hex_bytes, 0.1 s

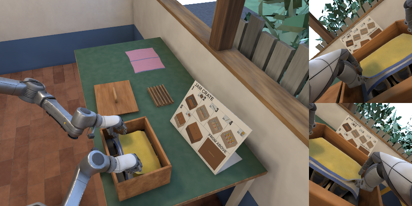R -71 918 547, 25 96 10, 89 -27 36, 8, tips 16 33 134, 16 68 135, 7 47 80, -11 44 71. L -153 918 747, 25 96 10, -89 27 -36, 8, tips 16 -33 135, 16 -68 135, 7 -47 80, -11 -44 71. Base. Camera 1046, 2 68 73, 100 -2 0

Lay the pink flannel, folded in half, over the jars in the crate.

7FE7E27AD8387FD805EB380080080080080080080080080080080080080381B7A77D7801800EAF800800800800800800800800800800800800800800800
